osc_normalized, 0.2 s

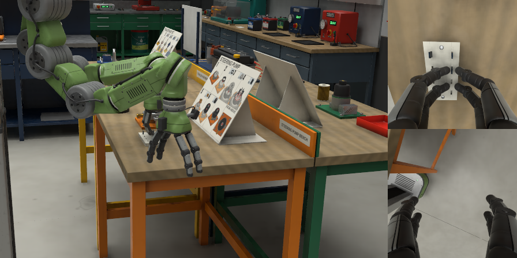R 384 -507 106, 1 0 -100, 52 -86 1, 126, tips 18 -74 147, 18 74 147, -18 74 147, -18 -74 147. L 462 27 28, 0 0 -100, 100 -1 0, 9, tips 18 12 147, 18 -12 147, -18 -12 147, -18 12 147. Base. Camera 35 -1794 589, 29 92 -28, 96 -29 2

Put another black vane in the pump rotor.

[0.000, 0.000, 0.000, 0.000, 0.000, 0.000, -1.00, 0.000, 0.000, 0.000, 0.000, 0.000, 0.000, 0.000, 0.000, 0.000, 0.000, 0.000, 0.000, 0.000, 0.000, 0.000, 0.000, 0.000, 0.000, 0.98, 0.000, -0.038, 0.000, 0.000, 0.037, 0.000, 0.000, 0.032, 0.000, 0.000, -0.026, 0.001, 0.000, 0.000, 0.000]
